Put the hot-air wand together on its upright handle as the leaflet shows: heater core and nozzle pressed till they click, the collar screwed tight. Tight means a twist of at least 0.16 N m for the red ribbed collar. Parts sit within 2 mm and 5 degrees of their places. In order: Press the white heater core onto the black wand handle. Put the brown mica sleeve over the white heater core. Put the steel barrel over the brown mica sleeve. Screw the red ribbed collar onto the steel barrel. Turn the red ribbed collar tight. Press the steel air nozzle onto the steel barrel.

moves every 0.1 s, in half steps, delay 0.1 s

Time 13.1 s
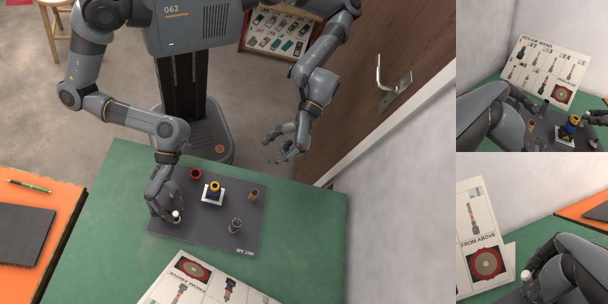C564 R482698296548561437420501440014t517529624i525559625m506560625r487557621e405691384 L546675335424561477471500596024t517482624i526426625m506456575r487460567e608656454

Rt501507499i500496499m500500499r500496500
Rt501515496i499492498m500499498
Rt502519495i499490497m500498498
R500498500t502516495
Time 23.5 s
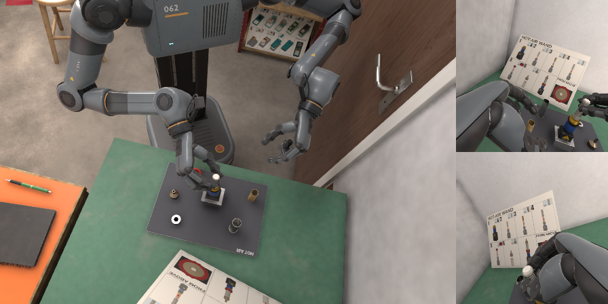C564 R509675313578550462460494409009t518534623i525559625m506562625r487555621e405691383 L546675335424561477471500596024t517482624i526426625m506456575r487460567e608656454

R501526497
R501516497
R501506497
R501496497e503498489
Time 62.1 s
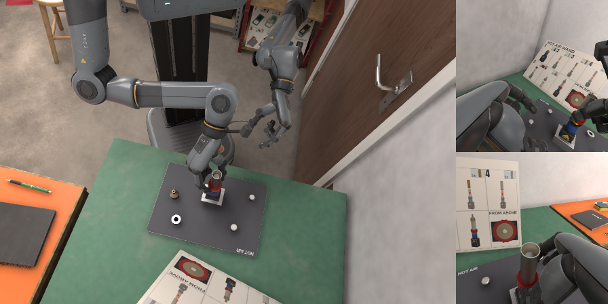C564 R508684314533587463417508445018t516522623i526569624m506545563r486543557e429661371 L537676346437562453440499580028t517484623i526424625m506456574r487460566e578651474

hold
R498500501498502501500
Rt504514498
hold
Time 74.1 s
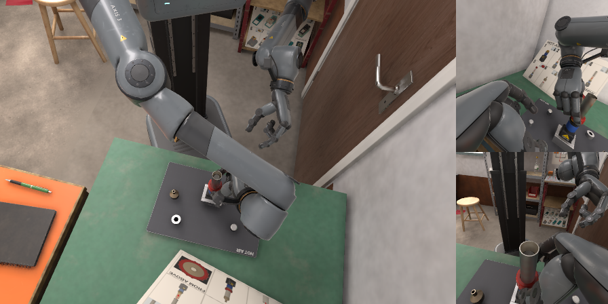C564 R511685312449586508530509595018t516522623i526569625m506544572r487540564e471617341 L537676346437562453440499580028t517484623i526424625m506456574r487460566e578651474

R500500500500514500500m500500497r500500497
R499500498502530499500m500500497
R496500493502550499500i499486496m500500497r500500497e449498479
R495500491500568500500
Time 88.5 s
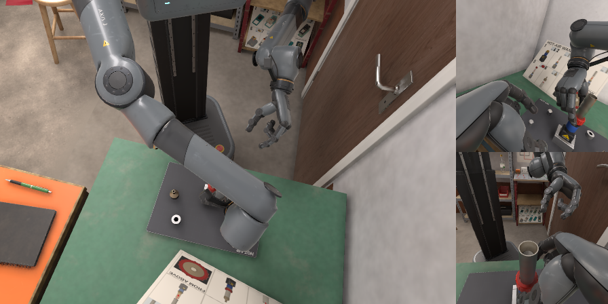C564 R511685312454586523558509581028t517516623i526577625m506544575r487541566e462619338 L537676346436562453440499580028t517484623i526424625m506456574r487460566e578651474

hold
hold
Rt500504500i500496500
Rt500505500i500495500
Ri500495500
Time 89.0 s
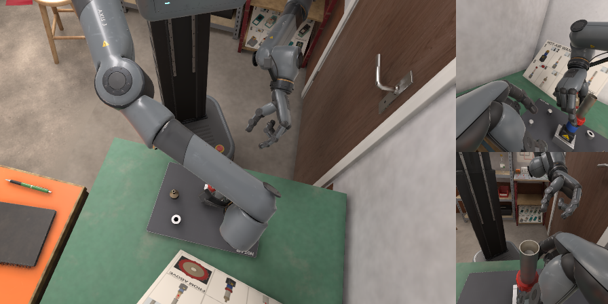C564 R511685312454586523558509581026t517517623i526575625m506544575r487541566e462619338 L537676346437562453440499580028t517484623i526424625m506456574r487460566e578651474

R500500500t500504500i500495500
Ri500495500
Rt500499500i500495500
Rt500504500i499495499
Rt501514497i499487496m500500497r500500498
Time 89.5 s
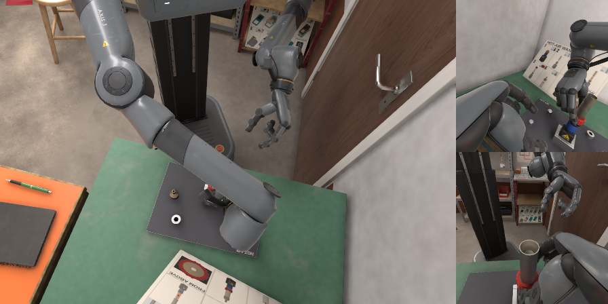C564 R511685312454586523558509581021t517519623i525569625m506544575r487541566e462619338 L537676346437562453440499580028t517484623i526424625m506456574r487460566e578651474

Rt502524494i499480493r500500497
Rt502524494i498480493m500500497
R500500500500506500500t503524494i498478493m500500497r500500497
R499500498500520500500i498478492m500500497r500500497
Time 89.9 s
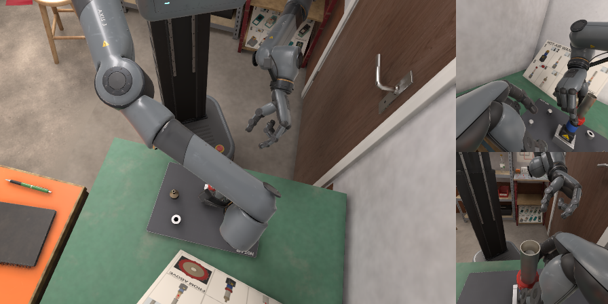C564 R511685312454586524558509581017t515522623i525568625m506544572r487541563e462619338 L537676346437562453440499580028t517484623i526424625m506456574r487460566e578651474

R497500495499540498500m500500497e442504483
R494502492499562498500m500500497r500500497
R490502494502578499500
R488502495502588499500t505523494m500500497r500501497
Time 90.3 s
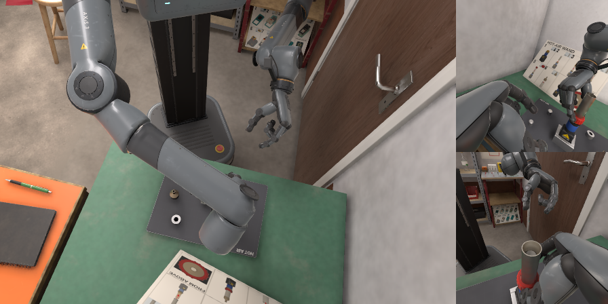C564 R510685311465586537582510556017t515522623i525568625m506544568r487541560e450620335 L537676346436562453440499580028t517484623i526424625m506456574r487460566e578651474

R488502495501592497500
R487502497499594498500t506523494m500500497r500501498e362508528
R487502497500594500500e372494534
R487504500500594500500e384486541
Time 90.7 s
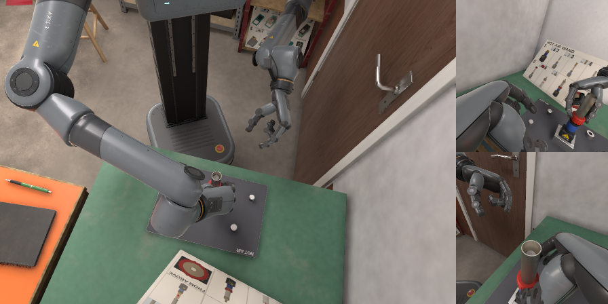C564 R509685310500586551598510483017t515522623i525568625m506544564r487542557e415623339 L537676346436562453440499580028t517484623i526424625m506456574r487460566e578651474

R488504504499592498500
R489504505501582497500
R491502509501574497500
R494502510499572498500
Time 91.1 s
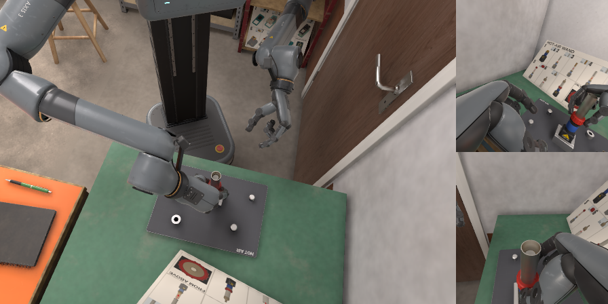C564 R508686310527586543574509434017t516522623i525568625m506544564r487542557e400621346 L537676346436562453440499580028t517484623i526424625m506456574r487460566e578651474

R497502511499572498500
R497502511499576498500
R497502511500584500500
R498502510500590500500
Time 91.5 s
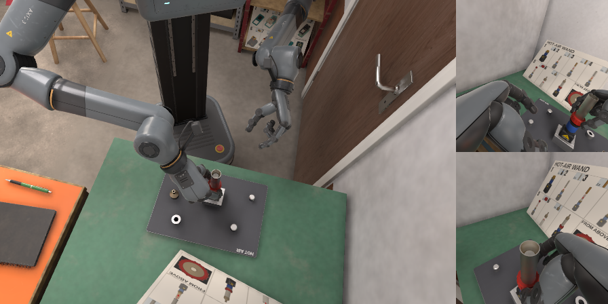C564 R507686312546586522528509405017t515522623i525568625m506544564r487542557e394633358 L537676346436562453440499580028t517484623i526424625m506456574r487460566e578651474

R498502510497594499500
R501500511498592501500e581586544
R503500510498582501500e588564527
R504500507498572501500t507523494m500501499r500501500e585548517
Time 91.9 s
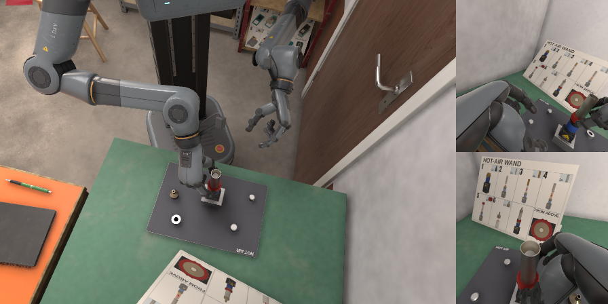C564 R507686313550586488463508407017t514522623i525568625m506544564r487542557e405653371 L537676346437562453440499580028t517484623i526424625m506456574r487460566e578651474

R504500507500562500500e581536513
R504500507501554502500
R505500504499550503500
R505500504499546503500
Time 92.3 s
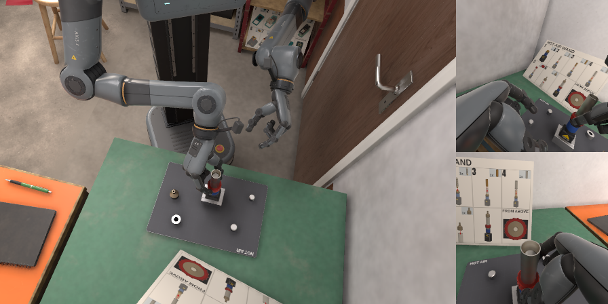C564 R507686314540586468428508431017t513523623i525568625m506545563r486543557e422661374 L537676346437562453440499580028t517484623i526424625m506456574r487460566e578651474

R505500504501540502500t510523494i498477492
R504500503500536500500e557510516
R504502503500530500500e555510524
R500502504501524502500
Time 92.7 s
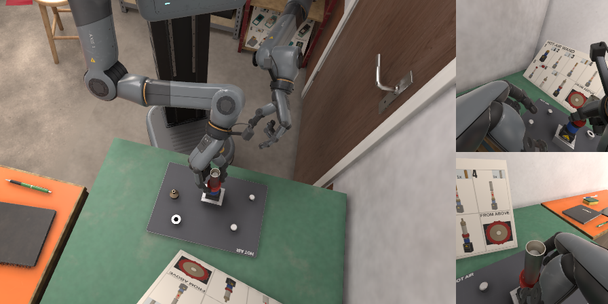C564 R508686314530586458412508454017t515523623i525568625m506545563r486543557e435664377 L537676346437562453440499580028t517484623i526424625m506456574r487460566e578651474

R500500504501516502500
hold
hold
R496500506500500500500t503520494i498479492
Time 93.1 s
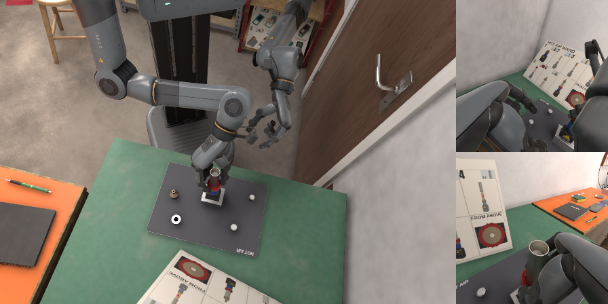C564 R509686313526586455408508462015t519524623i525567625m506545563r486543557e441665379 L538676346436562453440499580028t517484623i526424625m506456574r487460566e578651474

Rt502510498i499490497
R496502505500496500500t499500500i500500501
R495500503500482500500t500499500i500501500
R494500501501466502500t500499500i500501500
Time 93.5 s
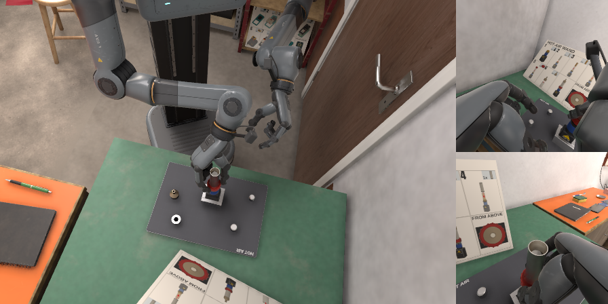C564 R508686314527585456409508459018t519523623i526569625m506545563r486543557e440665379 L538676346436562453440499580028t517484623i526424625m506456574r487460566e578651474

R492502497501446502500t500499499i500501499
R493502495500430500500t500498500i500503500e400484488
R494500496500436500500t499494500i501507500m500499505r500498504e408478487
R495498498500452500500t498494500m500500506r500498506
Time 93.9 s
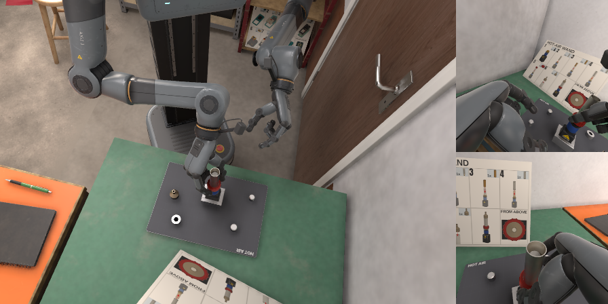C564 R508686313542586470433507426023t519519623i526571625m506545563r486543557e425663378 L537676346436562453440499580028t517484623i526424625m506456574r487460566e578651474

R497498499500472500500t498495500m500500506r500498507
Rt498499500m500500506r500499505
Rt499501500m500500505r500500504
R500500500m500499504
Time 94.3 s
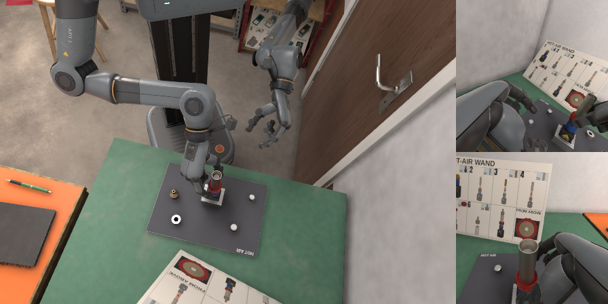C564 R507686313546586478446507416029t517514623i526577625m506544572r487540565e416661376 L537676346436562453440499580028t517484623i526424625m506456574r487460566e578651474

Rt500504500i500497500m500499503
Rt500505500i499495500r500500501
Rt500505500m500500501
Rt500504500i499495500
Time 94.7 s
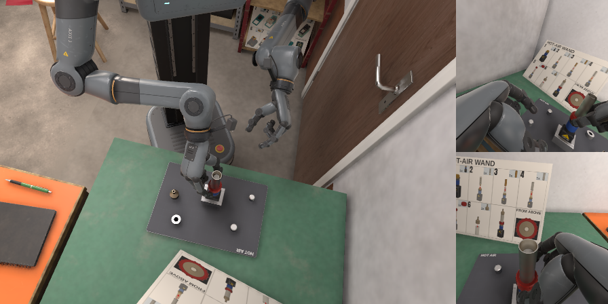C564 R507686313546586478446507416023t517518623i526573625m506543575r487541567e416661376 L537676346437562453440499580028t517484623i526424625m506456574r487460566e578651474

Rt500503500i499495500
Rt500503500i500499500
Ri500496499
Rt501512498i499487497m500500497r500500498
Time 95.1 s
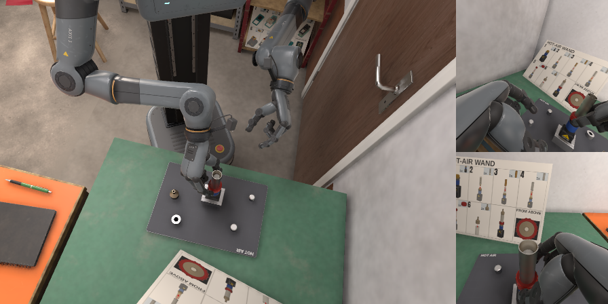C564 R507686313546586478446507416020t517521623i526571625m506544575r487540567e416661376 L537676346437562453440499580028t517484623i526424625m506456574r487460566e578651474

Rt502520495i498479493r500500497
Rt502523494i498478492m500500497
R500500500500502500500t503524493i498477492m500500497r500500497
R501500502500516500500t503524494m500500497r500500497
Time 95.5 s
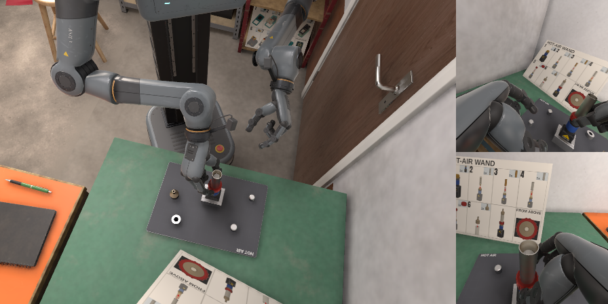C564 R507686313546586478446507416017t516522623i525568624m506544572r487540564e416661376 L537676346437562453440499580028t517484623i526424625m506456574r487460566e578651474

R502500504500534500500m500500497r500500497
R505500504500554500500m500500497r500500497e572520508
R507502505500564500500
R505502504500554500500t508522494m500500497r500501497
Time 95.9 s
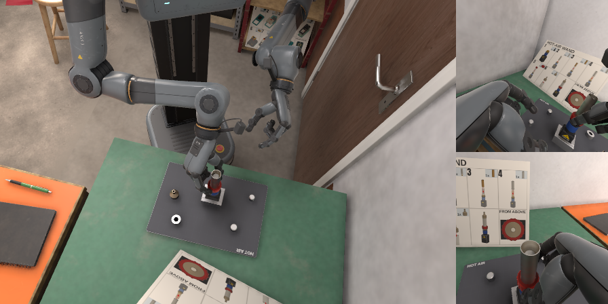C564 R508686314538586465424508436016t512524623i525568625m506544568r487541560e425664378 L537676346437562453440499580028t517484623i526424625m506456574r487460566e578651474

R502502504500538500500
R501502502500528500500t512521495m500500497r500501498
R503500501500522500500
hold
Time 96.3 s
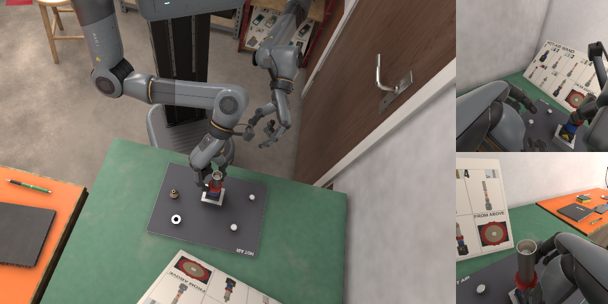C564 R508686314528586457409508458015t512524623i525569625m506544565r487542557e438665380 L537676346437562453440499580028t517484623i526424625m506456574r487460566e578651474

Ri498476492m500501499r500501499
hold
R501500497500502500500
Rt512521494
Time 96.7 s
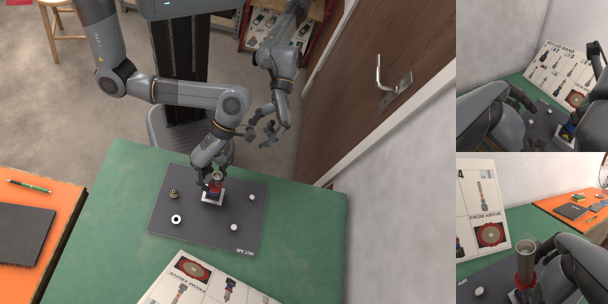C564 R508686315526586456408508461016t512524623i525568625m506545564r486543556e440665381 L537676346437562453440499580028t517484623i526424625m506456574r487460566e578651474

Rt509516496i498482494
Rt503505499i499494498
Rt500499500i500501500
R501502497t500499500i500501500
R501502497t501498500i500501500
Rt501498500i500502500
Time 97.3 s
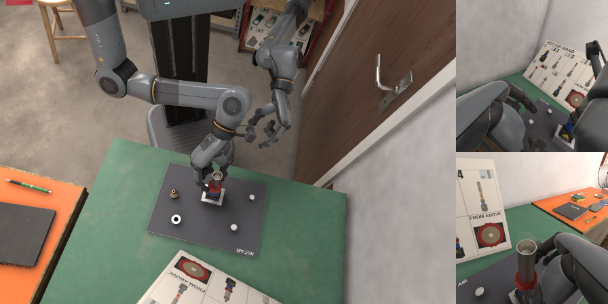C564 R508686314526586456408508462018t511523622i526570625m506545563r486543556e441665380 L537676346437562453440499580028t517484623i526424625m506456574r487460566e578651474

Rt502495501i501505500m500500502r500499502
Rt504491501i501509500m500499506r500499505
Rt504493501i501507500m500500506r500498506
Ri500503500m500500506r500498506
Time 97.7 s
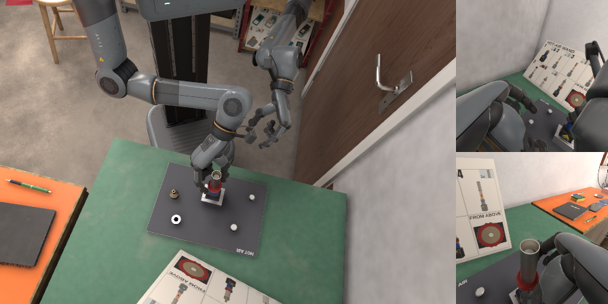C564 R508686314526586456408508462026t513517623i526576625m506544566r487542558e441665380 L537676346437562453440499580028t517484623i526424625m506456574r487460566e578651474

Rt502499500m500500506r500499505
Rr500500504
hold
Rm500500501
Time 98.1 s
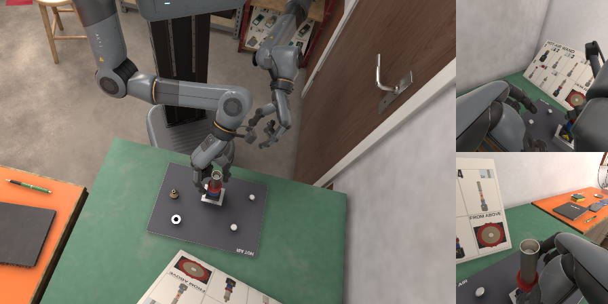C564 R508686314526586456408508462031t517514623i526579625m506544574r487540566e441665380 L537676346437562453440499580028t517484623i526424625m506456574r487460566e578651474

R499498503
R495492512e492500497
R490488521
R484486531500494500500
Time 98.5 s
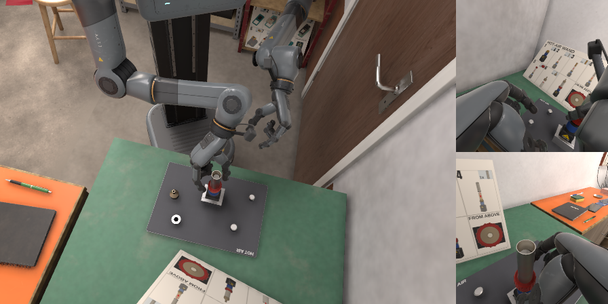C564 R507685316526586456408508462031t517514623i526579625m506544575r487540566e440665380 L537676346436562453440499580028t517484623i526424625m506456574r487460566e578651474

R478490536500488500500
R476506523499478498500e450506530
R477524507499470498500e443506534
R474532498499468498500e433498527
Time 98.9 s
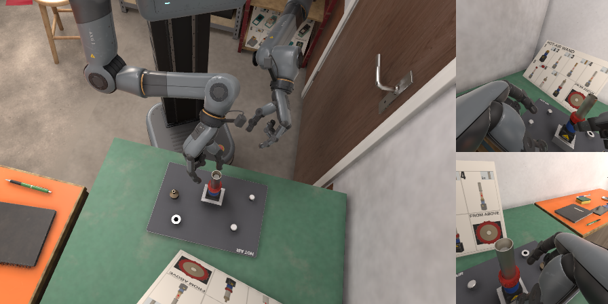C564 R503685321532585459414509450031t517514623i526579625m506544575r487540566e432667385 L537676346436562453440499580028t517484623i526424625m506456574r487460566e578651474

R467534492499468498500e423490517
R456534489499468498500e410480512
R444532488498468496500e402472514
R432532485498468496500e395460515
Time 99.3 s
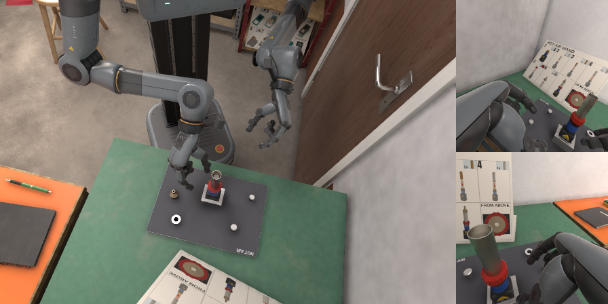C564 R495692320542585468428509431031t517514623i526579625m506544575r487540567e415665389 L537676346436562453440499580028t517484623i526424625m506456574r487460566e578651474

R427530484499470498500e396450517
R432526485499474498500e413448515
R442522487499478498500e429452511
R454516490499484498500
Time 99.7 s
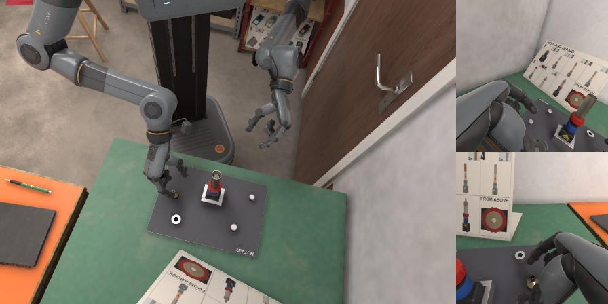C564 R479699316550584478446510416031t517514623i526579625m506544575r487540567e391652392 L537676346437562453440499580028t517484623i526424625m506456574r487460566e578651474

R470510493499488498500
R485506497500494500500
hold
hold
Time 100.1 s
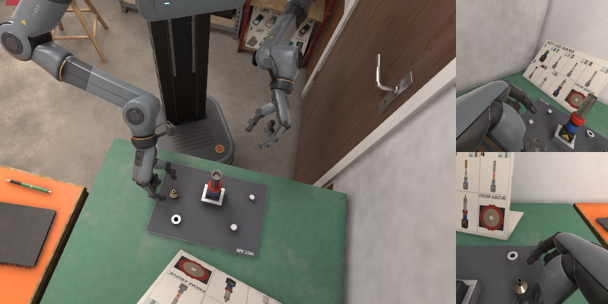C564 R475700315551584481451510413031t517514623i526579625m506544575r487540567e386649393 L537676346437562453440499580028t517484623i526424625m506456574r487460566e578651474

hold
R505512497t500501500i500499500
R511528495t500507500i499493499m500500499r500500499
R513538495t500502500i500498500m500500501r500500501
R513538495t500504500i499496500m500500501r500499500
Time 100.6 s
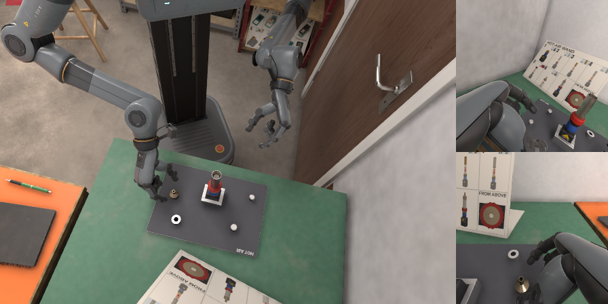C564 R477705315551584481451510413026t517517624i526575625m506544574r487540566e389651393 L537676346437562453440499580028t517484623i526424625m506456574r487460566e578651474

R511534495t501512498i499488498m500500498r500500498
R505528497t500503500i499496500m500500499r500500499e511506495
R502516499t500498500i500503500m500500501r500500501
Rm500500501
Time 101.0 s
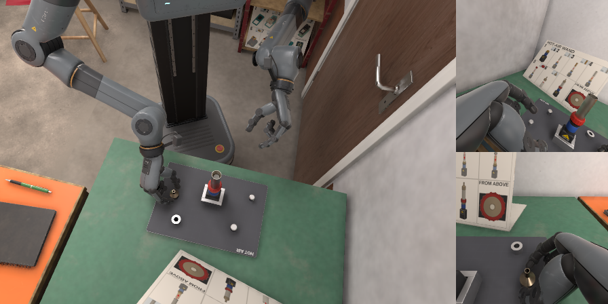C564 R479711314551584481451510413015t517524623i525567624m506544574r487540565e392653392 L537676346437562453440499580028t517484623i526424625m506456574r487460566e578651474

Rr500500501
Ri500502500
Rt500503500i500498500
R499498503t500505500i500496500
hold
